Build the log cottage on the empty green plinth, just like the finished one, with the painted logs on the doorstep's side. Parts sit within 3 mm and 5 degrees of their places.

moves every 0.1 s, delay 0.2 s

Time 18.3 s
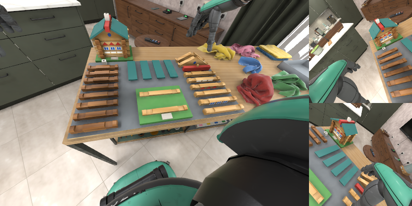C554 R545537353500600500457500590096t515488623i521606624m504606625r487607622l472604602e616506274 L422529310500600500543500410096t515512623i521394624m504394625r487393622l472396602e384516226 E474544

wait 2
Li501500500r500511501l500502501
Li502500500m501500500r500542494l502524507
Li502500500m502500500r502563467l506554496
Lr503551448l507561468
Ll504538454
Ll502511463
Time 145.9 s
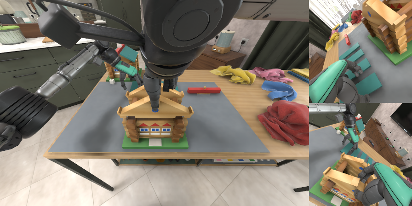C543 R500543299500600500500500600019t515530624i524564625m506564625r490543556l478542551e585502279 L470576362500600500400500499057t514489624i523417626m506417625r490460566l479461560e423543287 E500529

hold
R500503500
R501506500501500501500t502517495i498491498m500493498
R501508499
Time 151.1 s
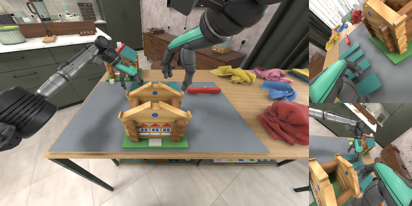C543 R518538318499600505445496583057t515511624i524583625m507583625r490541565l478539559e608517268 L470575362500600500400500499057t514489624i523417626m506417625r490460566l479461560e423543288 E500529

R519524534499479499500e504516499
R516524535500479500500e499514504
R513524535500479500500e494513509
R510526536500479499500
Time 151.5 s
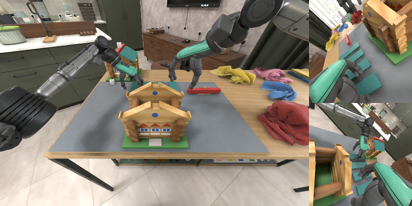C542 R525546330499600503426497567057t515511624i524583625m507583625r490540566l478539559e610524267 L470576362500600500400500499057t514489624i523417626m506417625r490460566l479461560e423543288 E500529

R506525537500479499500
R503526537499480499500
R501526537500480499500
R500527537500479499500
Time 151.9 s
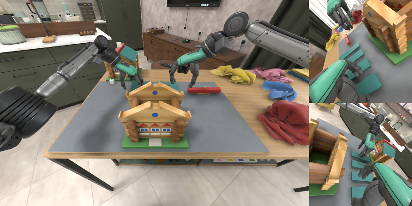C543 R529558346499600501408499540057t515511624i524583625m507583625r490540566l478539559e603530275 L470575362500600500400500499057t514489624i523417626m506417625r490460566l479461560e423543288 E500529

R500529534500479499500
R500530530500480499500
R500528522500484499500
R500524513500488499500
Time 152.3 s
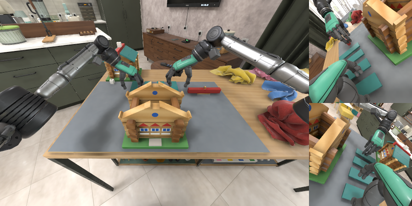C543 R528569359500600499401500512057t515511624i524583625m507583625r490540566l478539559e587535285 L470575362499600500400499499057t514489624i523417626m506417625r490460566l479461560e423543287 E500529

R501514505501493499500
R501505501501497500500
hold
hold
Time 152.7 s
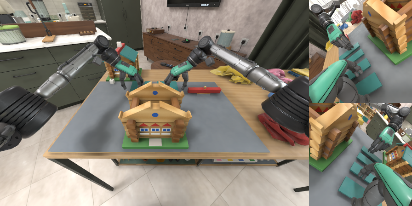C543 R528576363500600500400500500057t515511624i524583625m507583625r490540566l478539559e579537288 L470575362500600500400500499057t514489624i523417626m506417625r490460566l479461560e423543287 E500529

hold
B502500500
B508500500
B516500500
B523500500
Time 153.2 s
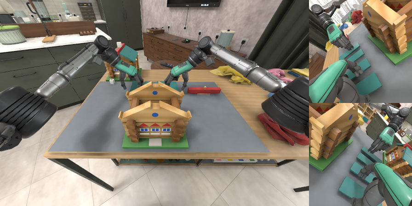C543 R528576363500600500400500500057t515511624i524583625m507583625r490540566l478539559e579537289 L470575362500600500400500499057t514489624i523417626m506417625r490460566l479461560e423543288 E500529

B524500500
B520500500
B512500500
hold
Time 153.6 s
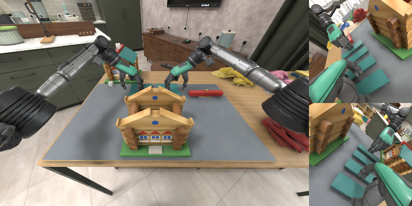C543 R529577363500600499400500500057t515511624i524583625m507583625r490540566l478539559e579536288 L470576362500600500400500499057t514489624i523417626m506417625r490460566l479461560e423543288 E500529

hold
hold
hold
hold
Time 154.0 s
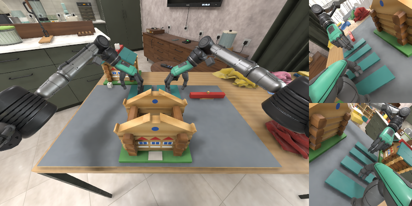C542 R528576363500600500400500500057t515511624i524583625m507583625r490540566l478539559e579537289 L470575362500600500400500499057t514489624i523417626m506417625r490460566l479461560e423543288 E500529

hold
hold
hold
L500509499
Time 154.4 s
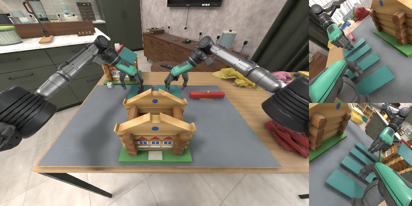C543 R528576363500600500400500500057t515511624i524583625m507583625r490540566l478539559e579537288 L470575362500600500400500499057t514489624i523417626m506417625r490460566l479461560e423543287 E500529

L501519500
L501523500
L501518500
L500511499
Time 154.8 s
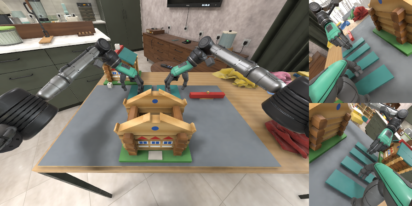C543 R528576363500600500400500500057t515511624i524583625m507583625r490540566l478539559e579537288 L470580362500600500400500500057t514489624i523417626m506417625r490460566l479461560e423546287 E500529

hold
hold
hold
L500501500t501495500i500505500m500505500
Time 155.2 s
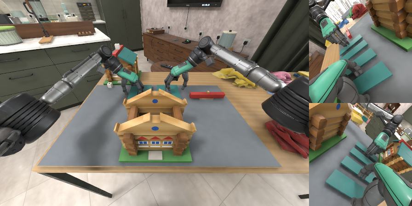C543 R528576363500600500400500500057t515511624i524583625m507583625r490540566l478539559e579537288 L470584362500600500400500499057t514489624i523417626m506417625r490460566l479461560e423547287 E500529

hold
L500501500i500505500m500505500
Lt500496500i500505500m500505500
Lt500496500
L500499499t500501500i500503500m500503500
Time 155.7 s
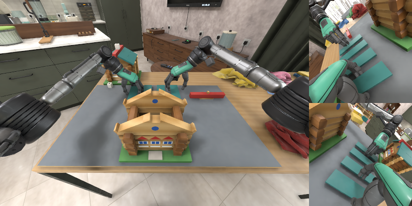C543 R528576363500600500400500500057t515511624i524583625m507583625r490540566l478539559e579537288 L470585362500600500400500499047t515485624i523422626m506422625r490460566l479461560e423547287 E500529

Lt501489498i500505499m500504499r500500499l500500499
L500498499t502477495i499510498m500509497r500500497l500500497
L500497500t502471493i499512497m500512496l501500497
L500494500t501475495m499511497r500500497
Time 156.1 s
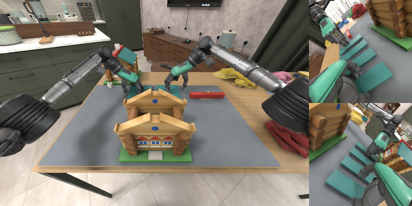C543 R528576363500600500400500500057t515511624i524583625m507583625r490540566l478539559e579537288 L470584362500600500400500499043t515483624i524425625m506425625r490460566l479461559e423547287 E500529

L500485499500500499500t501477495r500500497l501499497
L500474498500500498500t501479495i499511498
L499461496500500495500t501482497i499509499m500509498r500500497l500500498
L499452493500500492500t501484497i499508499m500508498r500500497l500500498
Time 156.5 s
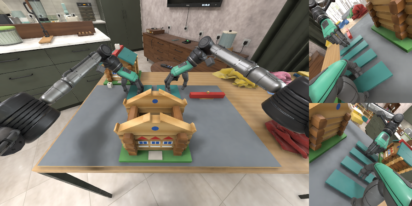C543 R528576363500600500400500500057t515511624i524583625m507583625r490540566l478539559e579537288 L470582362500600500400500499041t515482624i524426625m506425625r490460562l479461556e423546287 E500529

L500447487500500491500t501485498l500500498
L501447480500500490500t501487498i500507499m500507499r500499497l500499498e480492494
L502452470500500490500m500506499e473499489
L502459462499500490500t501487498i500506499l500499499e470506485
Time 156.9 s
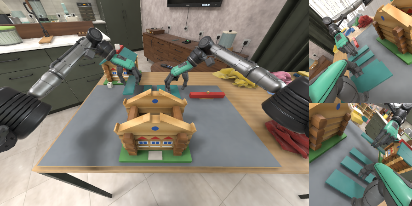C543 R528576363500600500400500500057t515511624i524583625m507583625r490540566l478539559e579537288 L470564359509600500400509499042t515482624i523425625m506425625r490460559l479460553e419542286 E500529

L504469453499500489500t501488498r499499499l500499499e467514480
L505479447499500489500
L506489443499500489500t501489498r500499499
L506496442499500490500r500498499
